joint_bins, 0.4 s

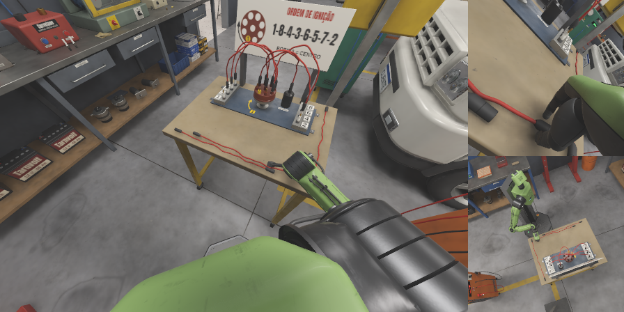R joints -16 38 135 -103 57, 337 -358 16, -13 -13 -98, 71 -71 0, 11, tips 15 29 124, 16 67 125, 7 43 74, -10 40 65. Torso joints 676. Base. Head -18 56. Camera 118 -22 599, 53 -17 -83, -31 -95 0

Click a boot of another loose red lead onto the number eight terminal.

128 128 128 128 128 4 128 129 128 128 124 128 128 128 128 128 128 129 128 128 128 128 128 128
